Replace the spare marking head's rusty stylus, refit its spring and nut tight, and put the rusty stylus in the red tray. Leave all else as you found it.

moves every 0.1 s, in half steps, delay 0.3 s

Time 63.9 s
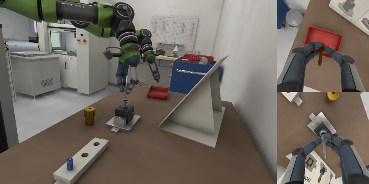C517 R493538390498600504443495582005t500489645i512510647m488512647e403471373 L530544480542591498495500400006t500512645i512489647m488488647e426477473

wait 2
R498500498
R498504498498500498500
R496508501
R496510501495500497500
R496510499
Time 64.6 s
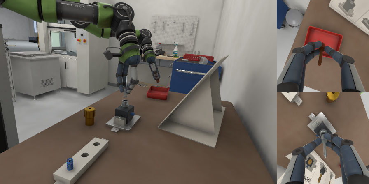C517 R493539390498600504443496582005t500489645i512510647m488512647e403471373 L530544480542591498495500400006t500512645i512489647m488488647e426477473

R496510499
R496510499
R498510498
R498510498
R498510498
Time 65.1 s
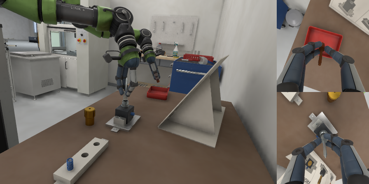C517 R493541391499600502443498582005t500489645i512510647m488512647e403471374 L530544480542591498495500400006t500512645i512489647m488488647e426477473

R498510498
R498510498
R498510498
R496510499
R496506499
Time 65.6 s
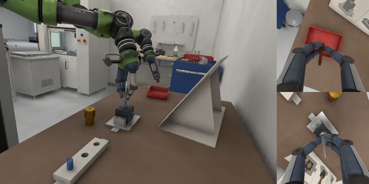C517 R493544391499600502443498582005t500489645i512510647m488512647e404471374 L530545480542591498495500400006t500512645i512489647m488488647e426477473

hold
R498500498
hold
hold
Rt500504499i500496499m500494498
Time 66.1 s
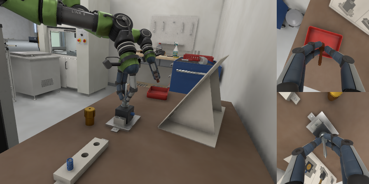C517 R493546391499600502443498582005t500489645i512510647m488512647e404470374 L530544480542591498495500400006t500512645i512489647m488488647e426477473

Rt500501499i500499499m500498499
Rt500499500i500501500m500501500
Rt500498500i500502500m500502500
Rt500497500i500504500m500504500
Rt500496500i500505500m500505500
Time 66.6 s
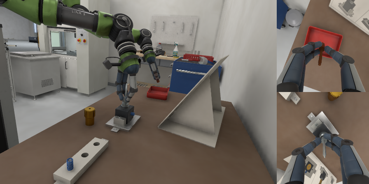C517 R493546391499600502443498582007t500487645i512511647m488512647e404470374 L530544480542591498495500400006t500512645i512489647m488488647e426477473

Ri500505500
Ri500503500m500502500
Rt500497500i500503500m500502500
R496486499t500497500
R496470499m500501499
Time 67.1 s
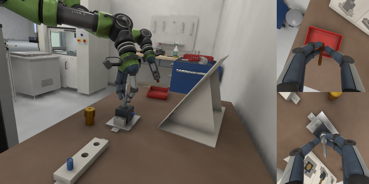C517 R493546391499600502443498582017t500483646i512517647m488518647e404470374 L530544480542591498495500400006t500512645i512489647m488488647e426477473

R498440498
R497416496
R490402481501500494500
R483406462499500486500
R469440432500500476500
R459476408498500466500
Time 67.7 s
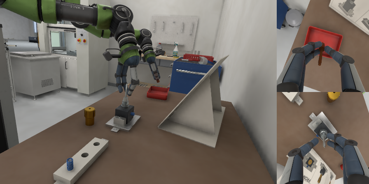C517 R493535390500600502443499582021t500480646i512519647m488519646e401472373 L530544480542591498495500400006t500512645i512489647m488488647e426477473

R451504391499500462500
R450514385499500460500
R452522383498500468500 Li500505498m500504499
R452530383498500480500
R456536384497500496500
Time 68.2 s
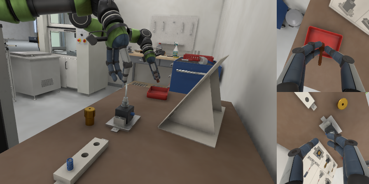C517 R488526376518598501444509582021t500480646i512519647m488519646e385481365 L530544480542591498495500400006t500512645i512489647m488488647e426477473

R459542386498500511500
R461548387498500523500
R461552389498500533500
R462554393499500537500
R465554401499500537500
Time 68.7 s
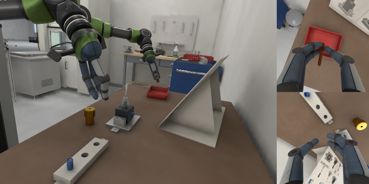C517 R477533348528596501445516582021t500480646i512519647m488519646e366485356 L530544480542591498495500400006t500512645i512489646m488488647e427477473

R472556424499500529500
R480558449500500520500
R487562474
R494564489
R495560497
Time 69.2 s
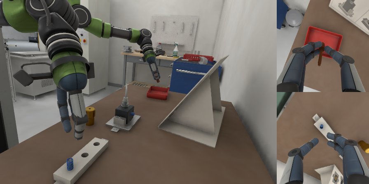C517 R470546327503600500443502582021t500480646i512519647m488519646e373484354 L530544480542591498495500400006t500512645i512489646m488488647e427477473

R498550498
R498536500
R498522500
R498510500
hold
